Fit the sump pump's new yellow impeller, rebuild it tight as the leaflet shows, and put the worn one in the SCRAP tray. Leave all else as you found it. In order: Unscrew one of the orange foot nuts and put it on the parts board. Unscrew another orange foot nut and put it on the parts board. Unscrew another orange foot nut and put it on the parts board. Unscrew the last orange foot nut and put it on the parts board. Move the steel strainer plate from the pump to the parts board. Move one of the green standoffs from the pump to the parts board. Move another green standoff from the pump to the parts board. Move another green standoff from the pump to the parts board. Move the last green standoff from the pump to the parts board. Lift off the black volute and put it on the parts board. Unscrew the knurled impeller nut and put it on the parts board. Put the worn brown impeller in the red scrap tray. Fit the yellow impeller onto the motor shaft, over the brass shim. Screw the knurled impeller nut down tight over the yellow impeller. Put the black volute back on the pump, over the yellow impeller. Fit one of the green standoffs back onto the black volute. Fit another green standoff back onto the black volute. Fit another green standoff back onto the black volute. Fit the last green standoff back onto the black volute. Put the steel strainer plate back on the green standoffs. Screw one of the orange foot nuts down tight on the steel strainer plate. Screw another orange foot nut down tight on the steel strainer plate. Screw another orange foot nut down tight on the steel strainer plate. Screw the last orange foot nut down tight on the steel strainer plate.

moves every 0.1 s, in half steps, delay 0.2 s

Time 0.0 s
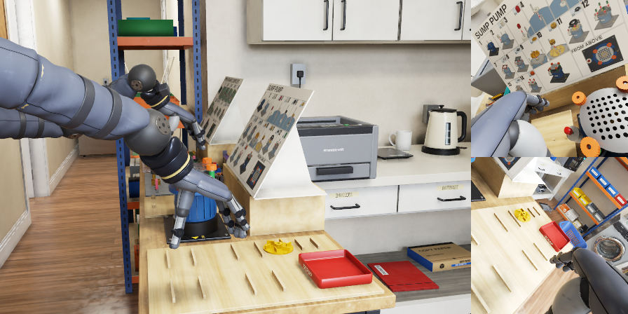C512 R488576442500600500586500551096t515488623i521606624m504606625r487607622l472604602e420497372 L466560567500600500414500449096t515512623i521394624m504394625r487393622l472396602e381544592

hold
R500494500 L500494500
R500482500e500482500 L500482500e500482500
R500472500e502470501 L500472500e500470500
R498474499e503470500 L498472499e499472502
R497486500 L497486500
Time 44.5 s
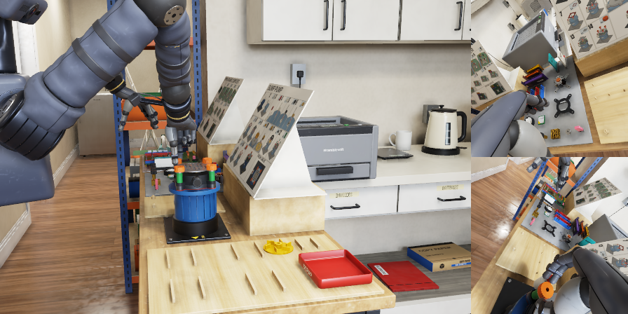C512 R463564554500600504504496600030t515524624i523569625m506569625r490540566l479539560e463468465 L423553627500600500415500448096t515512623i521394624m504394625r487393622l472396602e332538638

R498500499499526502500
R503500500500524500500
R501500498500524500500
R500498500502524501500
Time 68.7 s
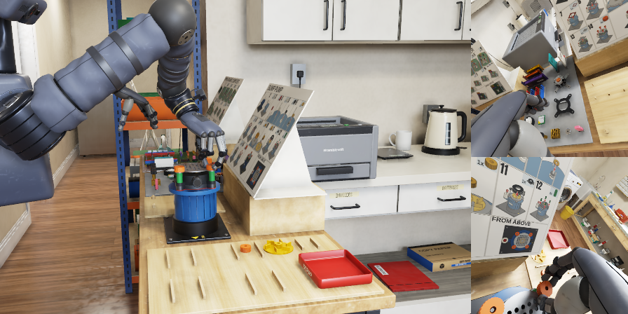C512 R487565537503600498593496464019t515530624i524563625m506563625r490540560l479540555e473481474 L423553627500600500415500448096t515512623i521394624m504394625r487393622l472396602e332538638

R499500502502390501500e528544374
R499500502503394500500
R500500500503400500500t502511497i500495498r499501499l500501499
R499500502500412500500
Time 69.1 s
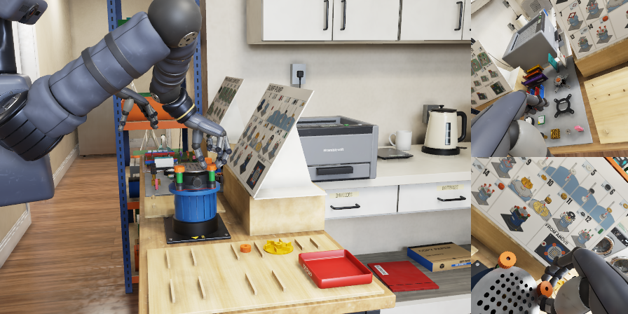C512 R487565537503600502584497553019t514529624i523563625m506563625r491541558l479541552e478488448 L423553627500600500415500448096t515512623i521394624m504394625r487393622l472396602e332538638

R499498502500426500500
R499498502500434500500t502511497i499495499r500501499
R499498502503436500500e509540474
R499498502503434500500e518566479
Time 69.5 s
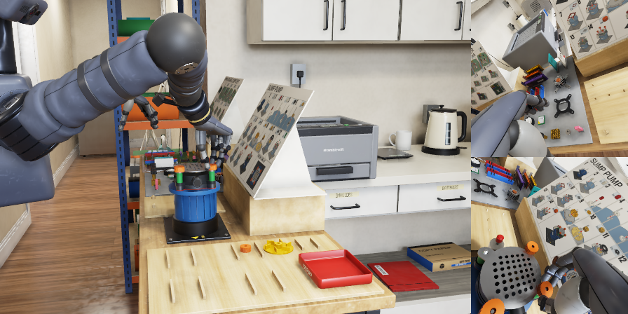C512 R487565537501600503545497589019t514529624i524563625m506563625r490542557l478541552e479496436 L423553627500600500415500448096t515512623i521394624m504394625r487393622l472396602e333538638

R499500502500432500500e525582489
R499500502500432500500e524584502
R499500502500424500500e526588522
R499500502500412500500i499496499m500496499r500501499l500500499e527580546
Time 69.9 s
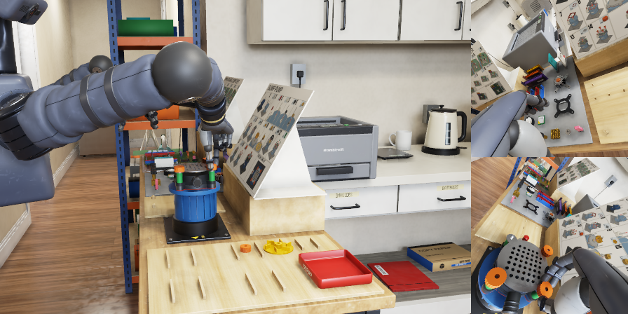C512 R487565537500600504497496600019t515529624i524562625m506562625r490542556l478541551e483512433 L423553627500600500415500448096t515512623i521394624m504394625r487393622l472396602e332538638

R499500502500402500500
R499500502500394500500
R499500502500388500500
R497500503498386499500e510496616
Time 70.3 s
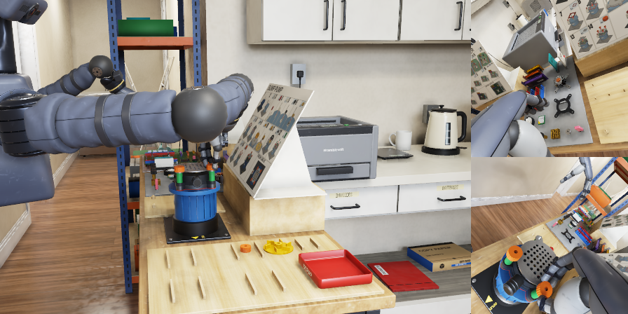C512 R487564537498600503435496576019t515529624i524563625m506563625r490543556l478542551e489525446 L423553627500600500415500448096t515512623i521394624m504394625r487393622l472396602e332538638

R497500503498386499500e501484619
R499500502497386497500
R497500500497388497500e485462605
R497500500497392497500e475426589
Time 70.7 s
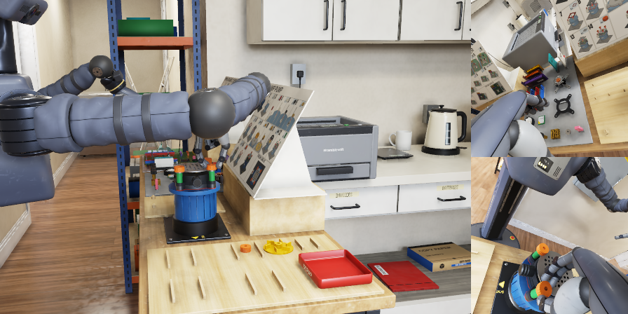C512 R487564538495600502400495502019t516529624i524563626m506562625r490543556l478541551e490524470 L423553627500600500415500448096t515512623i521394624m504394625r487393622l472396602e332538638

R499498502497394497500e463404581
R499498502497390497500e455404569
R500498500498402496500e461428549
R501498498497444497500
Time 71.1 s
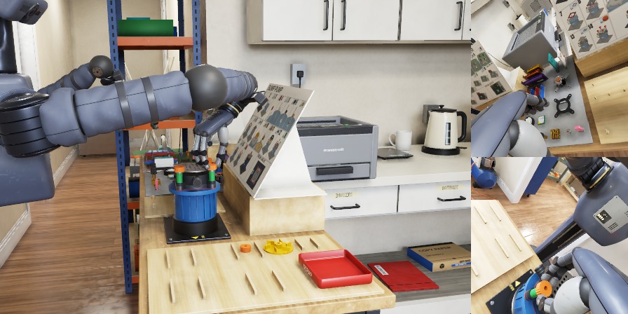C512 R487564538496600499431496428019t517529624i524564626m506562625r490543556l478541551e483507487 L423553627500600500415500448096t515512623i521394624m504394625r487393622l472396602e332538638

R501498498497480497500t498511497i499492498
hold
Rt498509498i499493498
Rt499506498i499495498m500498498
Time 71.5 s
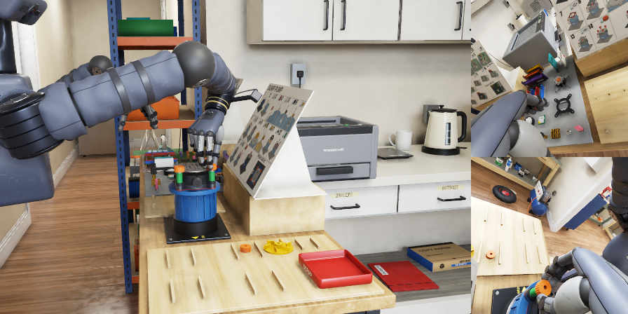C512 R486564538497600497461496408018t516530624i524565626m506562625r490543556l478541551e481503490 L423553627500600500415500448096t515512623i521394624m504394625r487393622l472396602e333538638

Rm500498499
hold
R503498497
hold
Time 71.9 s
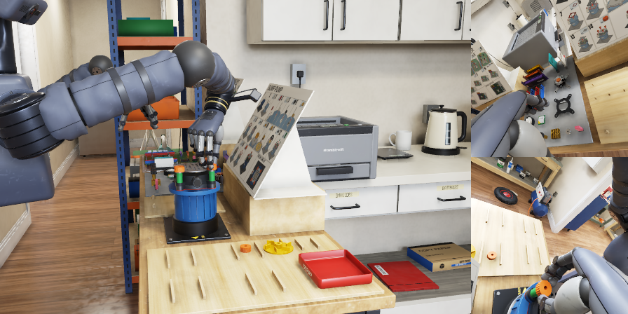C512 R487564538498600496461496408019t515530624i524564625m506563625r490543556l478541551e481502490 L423553627500600500415500448096t515512623i521394624m504394625r487393622l472396602e333538638

Rt501508498m500497499
Rt501510498i499494499m500496499
hold
R501498498500502500500t501504499i500498499m500498499
R503498500500506500500t500499500i500501500m500501500
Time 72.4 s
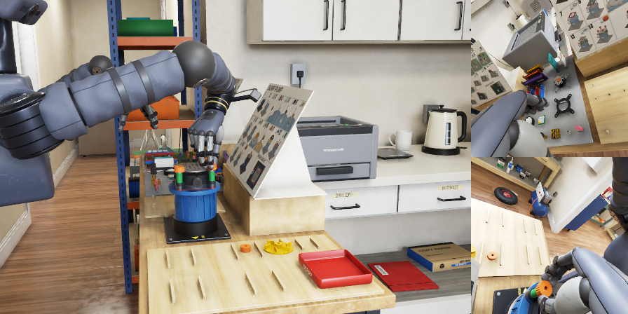C512 R487564538498600496461496408019t514529624i524564626m506563625r490543556l478541551e481502490 L423553627500600500415500448096t515512623i521394624m504394625r487393622l472396602e332538638

R503500500500520500500t500498500i500502500m500502500
R501500498500538500500t500497500i500503500m500503500e504502493
R501500498500568500500t500497500i500504500m500503500
R501500498500594500500i500503500e516506459
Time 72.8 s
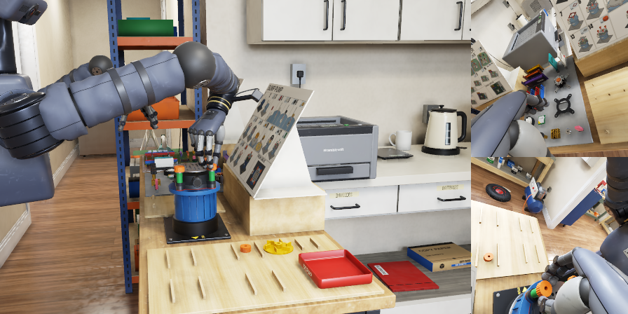C512 R487564538498600497446496416024t514527624i524566625m506565626r490543556l478541551e481503489 L423553627500600500415500448096t515512623i521394624m504394625r487393622l472396602e333538638

R500500497500608500500t501499500m500503500r500498504l500499503
R500500497500612500500t501499500
R498502499502614501500r500498507l501498506e530536394
R498500499502614501500l501499503e524542379
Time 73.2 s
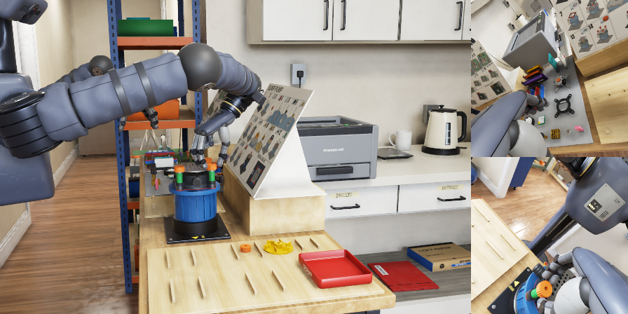C512 R487564537497600498403496477029t514525624i524569625m506569626r490541559l478541553e485505476 L423553627500600500415500448096t515512623i521394624m504394625r487393622l472396602e332538638

R500498497502614501500r500500504e511530378
R500498497501612498500r500500502l500500502
R498498499501610498500r500500502
R497498500503610500500r500500502e474470407
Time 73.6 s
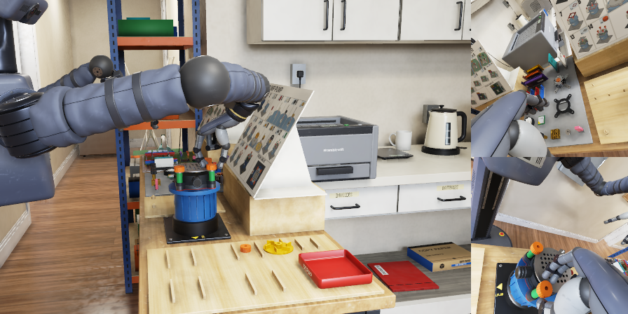C512 R487565537497600501419497559030t515525624i524569625m506569626r490540564l479539557e487510451 L423553627500600500415500448096t515512623i521394624m504394625r487393622l472396602e332538638

R497498500503598500500l500500502
R497498500503582500500
R497498500501572498500e470438480
R497498500501566498500
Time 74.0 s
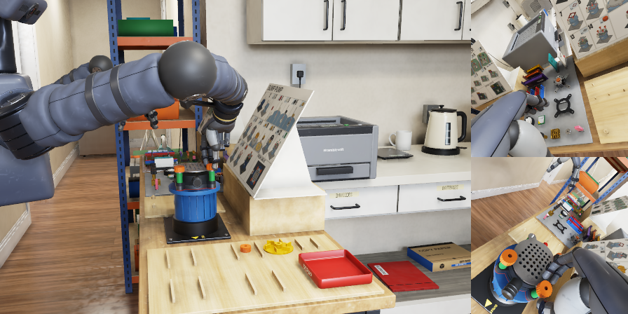C512 R487564537499600503487496599030t515525624i524569625m506569626r490540566l478539559e482503436 L423553627500600500415500448096t515512623i521394624m504394625r487393622l472396602e332538638

R496498502501558498500l501500500e462414520
R497500500500552500500
R500500500500550500500e469436531
R500500500499552502500e488474521
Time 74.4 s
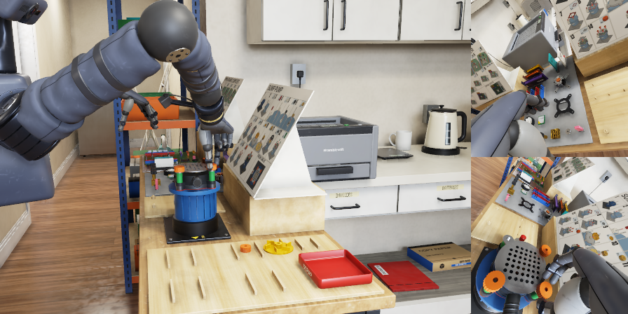C512 R487564537501600504525496597030t515525624i524569625m506569626r490540566l479539559e474485439 L423553627500600500415500448096t515512623i521394624m504394625r487393622l472396602e332538638

R500500500499560502500e510508513
R500500500500570500500e527530518
R502498501501578498500e531534531
R502500501500592500500
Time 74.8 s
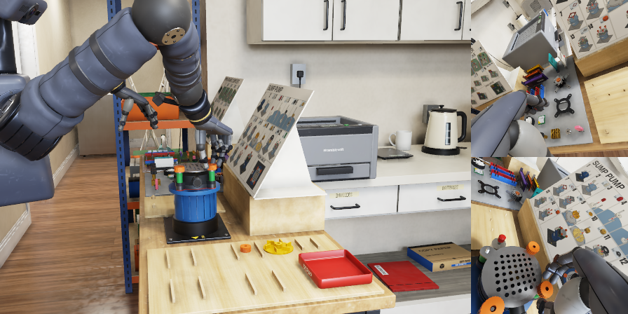C512 R487564537502600502565497576030t515525624i524569625m506569626r490540566l479539559e475485443 L423553627500600500415500448096t515512623i521394624m504394625r487393622l472396602e332538638

R500500503500604500500
R499500504498612499500
R497500503497614500500e481478625
R499500502499614502500
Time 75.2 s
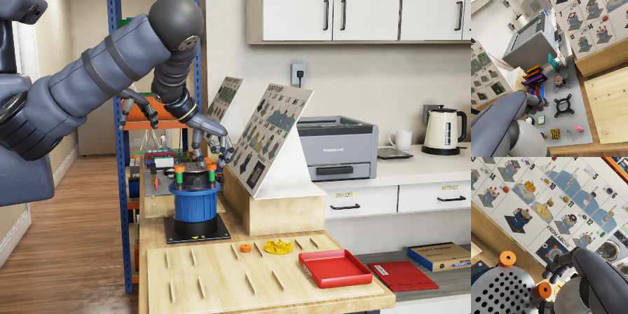C512 R487564537504600501599496511030t515525624i524569625m506569626r490540566l479539559e476483462 L423553627500600500415500448096t515512623i521394624m504394625r487393622l472396602e333538638

R498502499499614502500e481504599
R498502499499614502500
R499500502497614500500
R499502502499612502500e495528559
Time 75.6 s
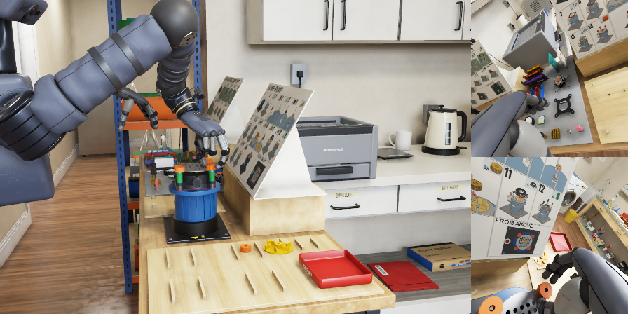C512 R487564537503600498573497431030t515525624i524569625m506569626r490540566l479539559e473484483 L423553627500600500415500448096t515512623i521394624m504394625r487393622l472396602e333538638

R500502500499606502500e494520545
R500500500499570502500
hold
hold
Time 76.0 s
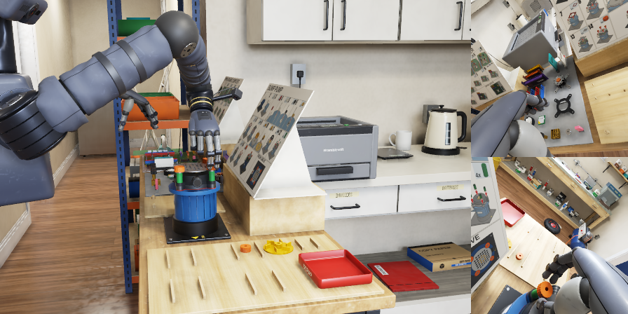C512 R487564538500600496509496400030t515525624i524569625m506569626r490540566l479539559e472488493 L423553627500600500415500448096t515512623i521394624m504394625r487393622l472396602e332538638

hold
R500498500500500500500
hold
R500500500t500504501i500495500m500494500
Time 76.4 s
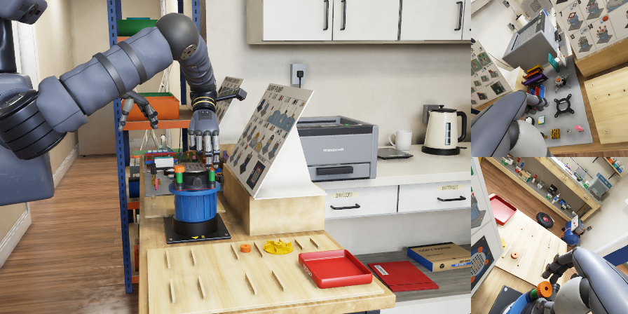C512 R487564538500600496507496400030t515525624i524569625m506569626r490540566l479539559e472489493 L423553627500600500415500448096t515512623i521394624m504394625r487393622l472396602e332538638

R498502499
R498502499501496498500t500505500i500494500m500494500
Rt500506500i500494500m500499500
R500500500500486500500t500502499i499499499m500498499
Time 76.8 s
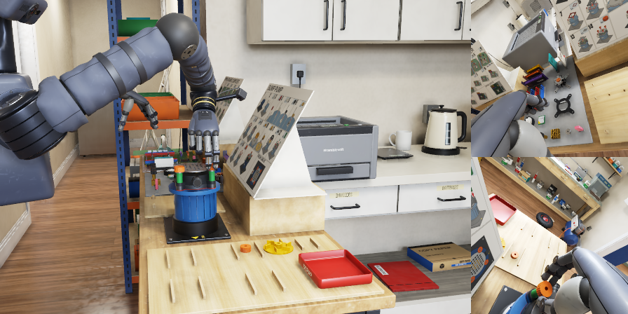C512 R487564537501600496509496400022t515528625i524564626m506564626r490540566l479539559e472488493 L423553627500600500415500448096t515512623i521394624m504394625r487393622l472396602e332538638

R500500500500466500500t501506498i499497499m500496498r500500499
R500500500502442501500t501511496i499495498m500494497r500500497l500500497
R500500500500414500500t500509497m500495498e493470468
R500498500500394500500t499509498r500500497
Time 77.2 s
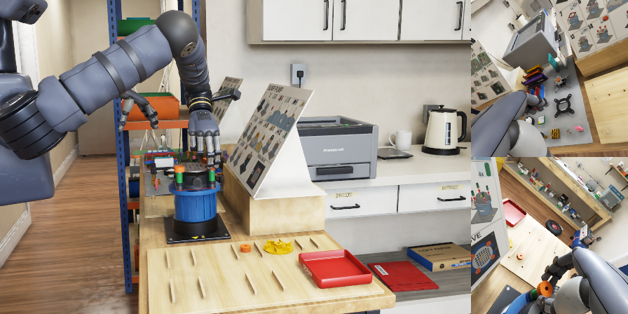C512 R487565537501600497533496406020t516529624i524564626m506563625r490540565l479539559e472486491 L423553627500600500415500448096t515512623i521394624m504394625r487393622l472396602e332538638

R500498500500388500500r500500497l501501498
R501498498500388500500t500510498m500494499r500500497l501501498e510478420
R501498498501388498500t500512497i499494499m500494498r500500497l500501498
R500498500501388498500r500500497l500500498e517502394
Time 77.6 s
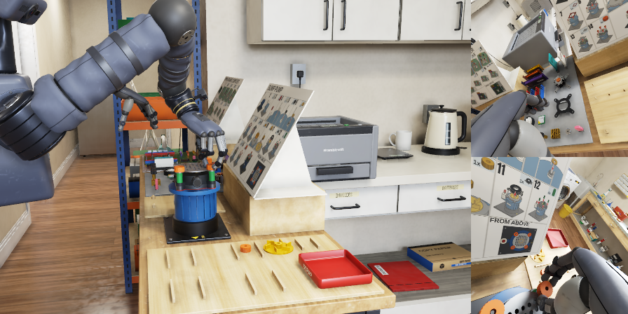C512 R487564537503600498592496461019t515529624i524563625m506563625r490540561l479540555e473481477 L423553627500600500415500448096t515512623i521394624m504394625r487393622l472396602e332538638

R500500500500388500500l500500498e527532379
R500500500500392500500i499495498r500501498l500501498
R500500500502398501500
R500498500500404500500
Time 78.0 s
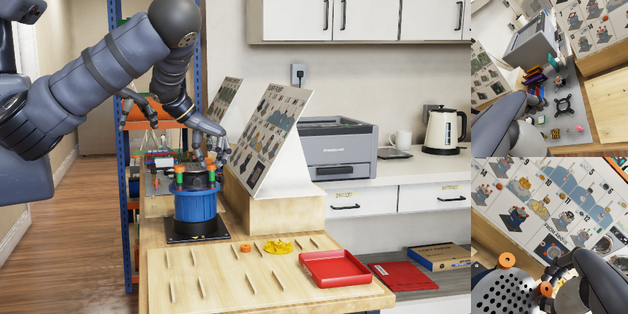C512 R487564537503600501590496543019t515529624i524562625m506563625r490540558l479541553e477486452 L423553627500600500415500448096t515512623i521394624m504394625r487393622l472396602e332538638

R500498500501418498500r499501499l500501499
R500500500503430500500
R500498500502434501500
R499498502500434500500r500501499e514550475
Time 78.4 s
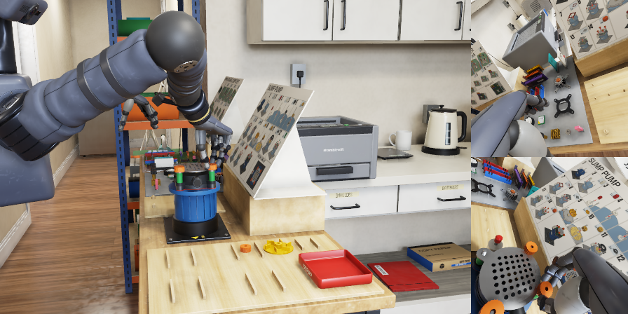C512 R487564537502600503547496588019t515529624i524563625m506563625r490542557l478542551e478495436 L423553627500600500415500448096t515512623i521394624m504394625r487393622l472396602e332538638

R500498503501434498500e523576483
R502498501501434498500e525584492
R500498500500430500500e525584511
R499498502500418500500e527588530
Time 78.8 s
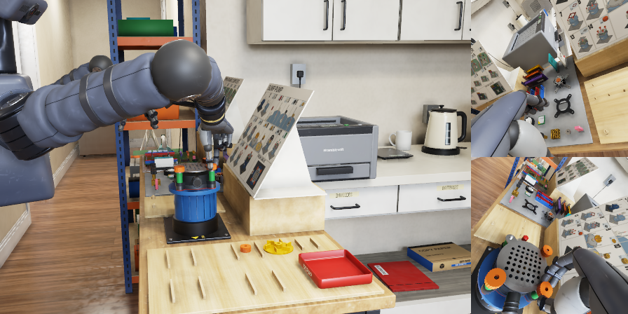C512 R487564537500600504493496600019t516529624i524563625m506563625r490542556l478542551e482509433 L423553627500600500415500448096t515512623i521394624m504394625r487393622l472396602e332538638

R499500502500408500500
R500500500500400500500
R499498502498392499500
R499498502498386499500
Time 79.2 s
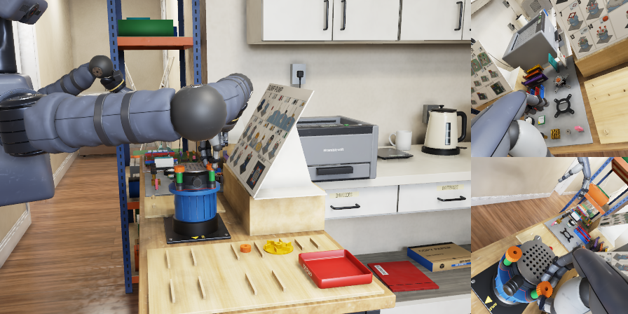C512 R487564537498600504437496578018t516529624i524563625m506563625r490542556l478542551e488523443 L423553627500600500415500448096t515512623i521394624m504394625r487393622l472396602e332538638

R499500502498384499500e507494619
R499498502498386499500
R499498502497386497500t498512497e489478612
R499500502496388499500e480452601
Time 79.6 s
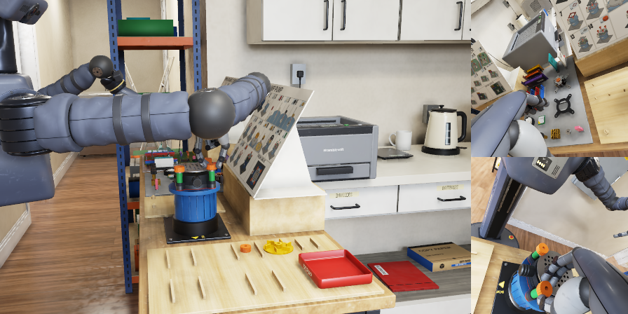C512 R487564537496600502400496493018t516530624i524563625m506563625r490542556l478542551e490524466 L423553627500600500415500448096t515512623i521394624m504394625r487393622l472396602e333538638

R497498500497392497500e470416585
R497498500498394496500e461400574
R497498500497390497500e455410562
R500498500497416497500e468444541
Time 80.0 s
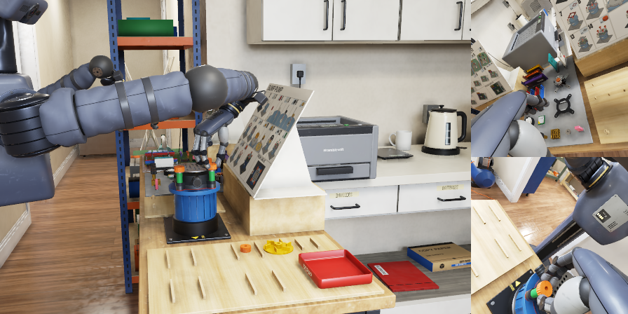C512 R487564538496600499429497430018t516530624i524563625m507563625r490542556l478542551e484509484 L423553627500600500415500448096t515512623i521394624m504394625r487393622l472396602e332538638

R500498500497462497500
hold
hold
Rt497511497
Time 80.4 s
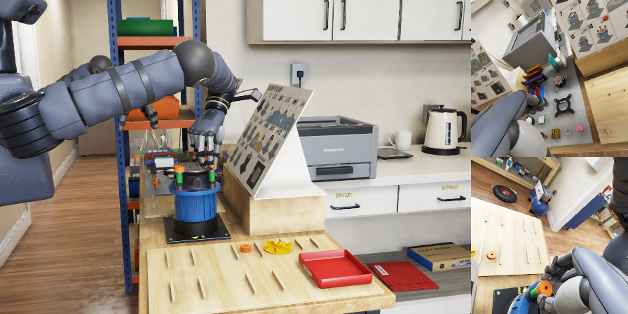C512 R487564538497600497460497408018t516530624i524564625m507563625r490542556l478542551e481502489 L423553627500600500415500448096t515512623i521394624m504394625r487393622l472396602e332538638

Rt499505498i499497499m500497499
R500498500498506499500t501500500i500501500m500500499
R500498500500526500500t501498500i500502500m500502500
R500498500500548500500t500498500i500503500m500503500
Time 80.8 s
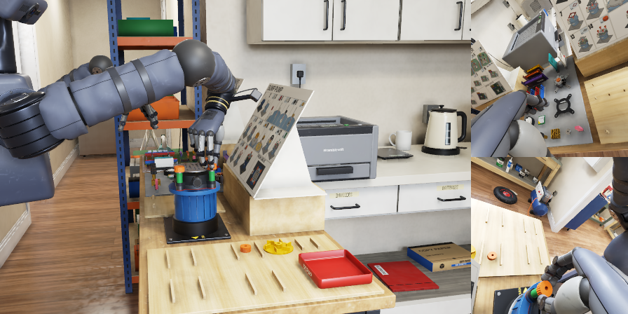C512 R487564538498600496458496409020t515529624i524564625m507564625r490542556l478542551e481502490 L423553627500600500415500448096t515512623i521394624m504394625r487393622l472396602e332538638

R500500497500576500500t500497500i500503500m500503500e512506473
R501502496500600500500t500496500i500504500m500504500r500499502l500499502
R503500497500610500500i500502500r500499504l500499503e520502433
R501500498500614500500r500497505l501498505e525516411
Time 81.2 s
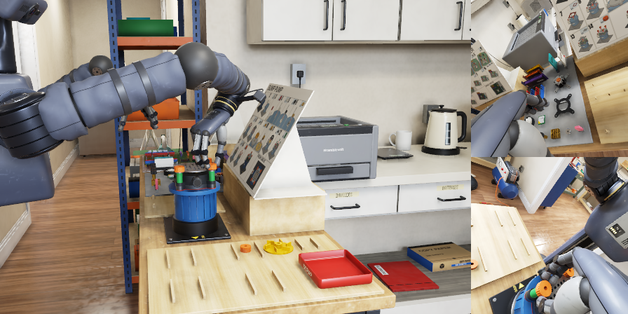C512 R487564538497600498417496444028t516526625i524568625m507568625r490542557l478542552e483504483 L423553627500600500415500448096t515512623i521394624m504394625r487393622l472396602e332538638

R500500497502614501500i499500500r500499506l500499503e529538388
R500500497502614501500t499500500
R501498496500614500500r500501503l500500502
R498498499503612500500r500500502
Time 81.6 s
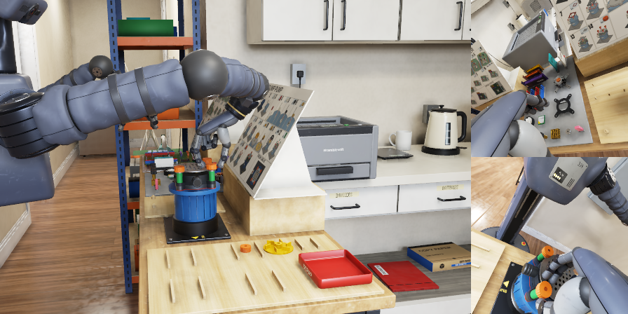C512 R487564538496600500404496527031t515524625i524569625m507570625r490540563l478540556e488509462 L423553627500600500415500448096t515512623i521394624m504394625r487393622l472396602e332538638

R498498499503612500500r500500502e477474394
R498498499501610498500l500500501
R497498500503596500500e465446442
R497500500503582500500
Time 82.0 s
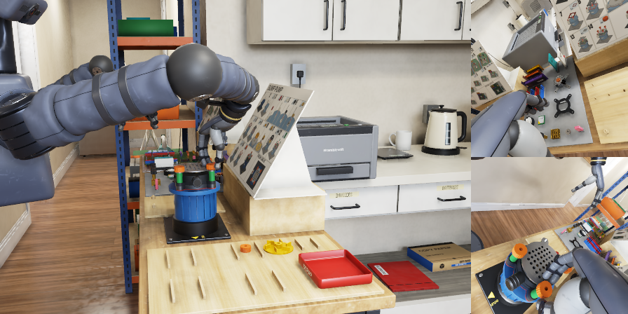C512 R487564537498600502456497590031t515524625i523569625m507570625r490540566l478540558e483503440 L423553627500600500415500448096t515512623i521394624m504394625r487393622l472396602e332538638

R497500500501572498500l501499501
R497498500501560498500e452402522
R498498499500550500500e456412533
R498500499500544500500e471448525
